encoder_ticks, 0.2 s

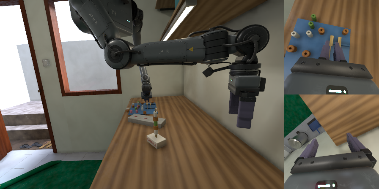R joints 25 -3 -6 71 1 -96 5, 570 -190 234, 0 0 -100, 0 100 0, 94. L joints -32 52 -41 92 -9 -78 -2, 0 499 66, -26 65 -71, 93 37 0, 18. Torso joints 679. Base. Camera 459 -632 394, -40 89 -21, 92 40 -6
2329,2019,1983,2856,2062,958,2105,94,1682,2638,1582,3095,1946,1156,2028,18,679,0,0,2048

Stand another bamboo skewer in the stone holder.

2329,2020,1983,2856,2062,957,2105,94,1714,2622,1549,3053,1957,1173,2025,18,679,0,0,2048
